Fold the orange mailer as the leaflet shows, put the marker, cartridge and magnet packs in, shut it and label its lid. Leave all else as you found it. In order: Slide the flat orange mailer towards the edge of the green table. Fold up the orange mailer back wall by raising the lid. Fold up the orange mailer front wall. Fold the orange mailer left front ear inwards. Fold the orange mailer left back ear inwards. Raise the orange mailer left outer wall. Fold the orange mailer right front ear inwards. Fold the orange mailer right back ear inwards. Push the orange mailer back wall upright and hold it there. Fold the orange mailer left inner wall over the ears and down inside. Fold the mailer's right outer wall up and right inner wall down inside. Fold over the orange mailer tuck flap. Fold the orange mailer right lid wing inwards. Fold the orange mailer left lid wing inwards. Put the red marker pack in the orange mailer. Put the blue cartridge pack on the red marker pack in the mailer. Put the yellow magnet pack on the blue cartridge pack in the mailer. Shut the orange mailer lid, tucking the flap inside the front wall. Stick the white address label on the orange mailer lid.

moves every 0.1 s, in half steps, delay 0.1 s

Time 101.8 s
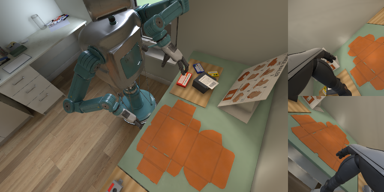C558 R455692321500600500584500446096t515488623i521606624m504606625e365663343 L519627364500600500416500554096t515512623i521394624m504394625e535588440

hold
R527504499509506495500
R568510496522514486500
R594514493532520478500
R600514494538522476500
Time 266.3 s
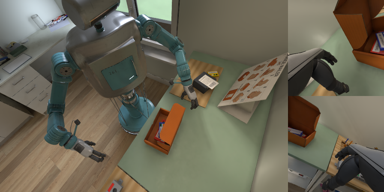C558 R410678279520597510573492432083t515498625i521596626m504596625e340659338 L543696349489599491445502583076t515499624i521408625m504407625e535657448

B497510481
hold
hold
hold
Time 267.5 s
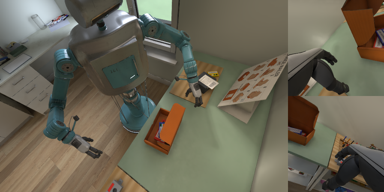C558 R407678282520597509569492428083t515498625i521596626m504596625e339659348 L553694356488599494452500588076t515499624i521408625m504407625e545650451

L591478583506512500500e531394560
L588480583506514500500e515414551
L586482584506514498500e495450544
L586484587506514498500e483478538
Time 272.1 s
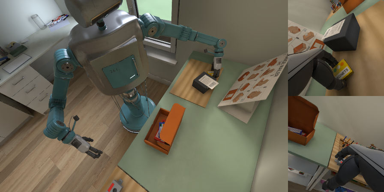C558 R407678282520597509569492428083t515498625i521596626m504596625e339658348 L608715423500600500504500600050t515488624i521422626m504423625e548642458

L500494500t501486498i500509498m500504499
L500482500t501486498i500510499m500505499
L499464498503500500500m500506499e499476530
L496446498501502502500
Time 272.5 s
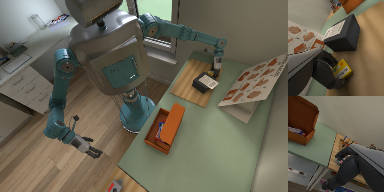C558 R407678282520597509569492428083t515498625i521596626m504596625e339658348 L608714423500600500504500600047t515485624i521423625m504423625e548641459

L483424493502506506500m500505499
L463408487503514513500
L438410480506520519500
L414430471507524523500
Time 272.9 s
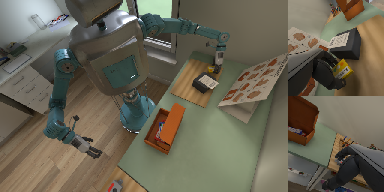C558 R407678282520597509569492428083t515498625i521596626m504596625e339659348 L604699422496600502509498600047t515485624i521424626m504423625e548633467

L398454462507524526500
L390474455505522524500e490494516
L387486449504520520500e491498514
L388494447503518519500e491504508
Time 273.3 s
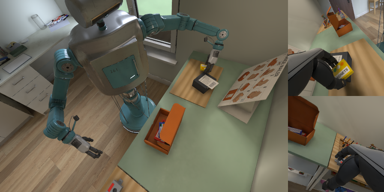C558 R407678282520597509569492428083t515498625i521596626m504596625e339659348 L584688415481598510526496597047t515485624i521424626m504423625e545629472

L388500444503516519500e496506501
L391504441503512516500e500504497
L392504437502510511500e506502492
L394506433501508510500
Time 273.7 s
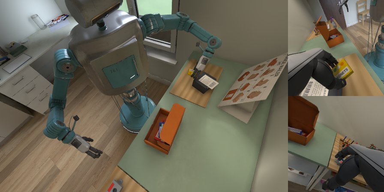C558 R407678282520598509569492428083t515498625i521596626m504596625e339659348 L560687403471594516537496593047t515485624i521424626m504423625e545630473

L396506429501506510500
L398506425499502508500
L401506422
L404506417498496504500
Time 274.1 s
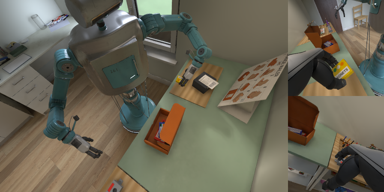C558 R407678282520598509569492428083t515498625i521596626m504596625e339659348 L538688389466592519542497591047t515485624i521424626m504423625e549629468

L410504411498492501500
L414504407496490498500e493578434
L418502402496486495500e477596427
L422500398496480493500e468596414
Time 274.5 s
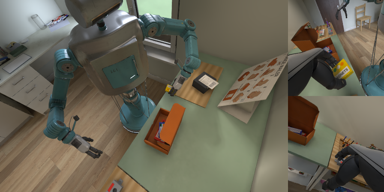C558 R407678282520598509569492428083t515498625i521596626m504596625e339659347 L518689372465592518538497592047t515485624i521424626m504423625e552638456

L431500393497476487500e461588404
L440500388496470483500e451580394
L450500384496462477500e440572388
L462502382496454474500
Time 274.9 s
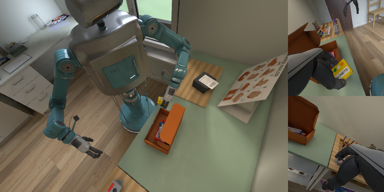C558 R407678282520598509569492428083t515498625i521596626m504596625e339659347 L503690350471595511522496597047t515485624i521424626m504423625e544657436

L474504388496452471500
L486506401496456471500
L490510416498460473500
L493514424500464476500
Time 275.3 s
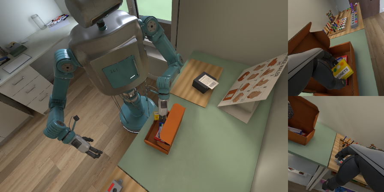C558 R407678282520598509569492428083t515498625i521596626m504596625e339659348 L498691326488599502489497599047t515485624i521424626m504423625e529667412

L496514443500474482500
L499508472
hold
hold
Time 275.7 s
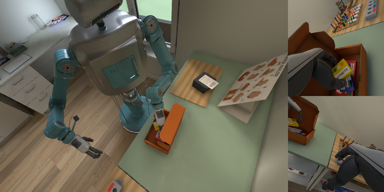C558 R407678282520597509569492428083t515498625i521596626m504596625e339659348 L497693314500600501470499596047t515485624i521424626m504423625e520667400

hold
hold
hold
L513522494
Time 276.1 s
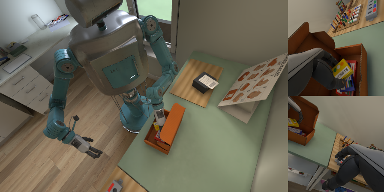C558 R407678282520597509569492428083t515498625i521596626m504596625e339659348 L497693314500600501471499596047t515485624i521424626m504423625e520667400

L524544487
L524558487498500501500
L515558493
L509546498
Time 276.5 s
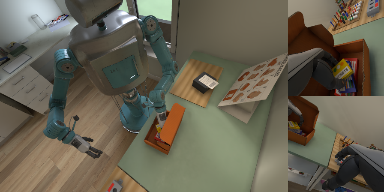C558 R407678282520597509569492428083t515498625i521596626m504596625e339659348 L501700312500600501471499596047t515485624i521424626m504423625e521668402

L503530500
L500514500
hold
hold
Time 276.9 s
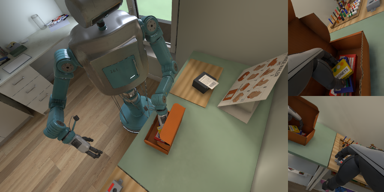C558 R407678282520597509569492428083t515498625i521596626m504596625e339659348 L502707312500600500471500596047t515485624i521424626m504423625e520669404

Lt500489499i499507499m501504499
Lt500496500i500502500m500501500
Lt500501500i500499500m500499500
Lt500501500m500498500
Lt500502500i500498500m500498500
Lt500502500i500497500m500497500
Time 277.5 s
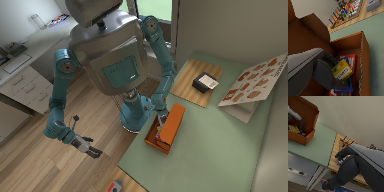C558 R407678282520597509569492428083t515498625i521596626m504596625e339659348 L501707312500600500471500596051t515488624i521422626m504421625e520669404

Lt500505500i500492500m500494500
Lt500510500i500486500m500489500
Lt500508500i500489500m500490500
Li500495500m500492500
Lm500495500
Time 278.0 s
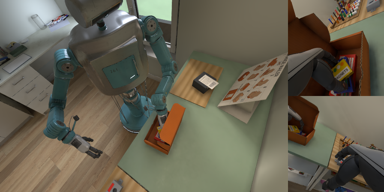C558 R407678282520597509569492428083t515498625i521596626m504596625e339659348 L501707312500600500471500596070t515496624i521410626m504412625e520669404

hold
hold
hold
L500496500
L498472501m500501500
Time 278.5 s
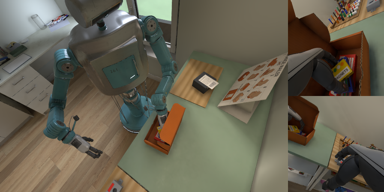C558 R407678282520597509569492428083t515498625i521596626m504596625e339659348 L502707312500600500471500596074t515497624i521409626m504407625e520669404

L494444502500498500500
L481430511m500502500e506492482
L466430522502498506500
L453440543509498526500
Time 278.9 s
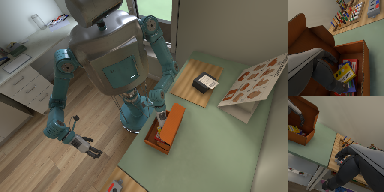C558 R407678282520597509569492428083t515498625i521596626m504596625e339659348 L499696314499600500470500595073t515497624i521409626m504409625e521668402

L444452564516498549500
L453472580518496561500
L468490588515494563500
L486504591512490566500
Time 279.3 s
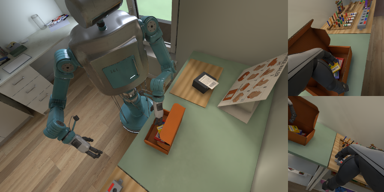C558 R407678282520597509569492428083t515498625i521596626m504596625e339659348 L488687328465593509471480594073t515497624i521409626m504409625e519670406

L502510591510486566500
L519508589507480566500
L534504585504474563500
L554496575504468557500
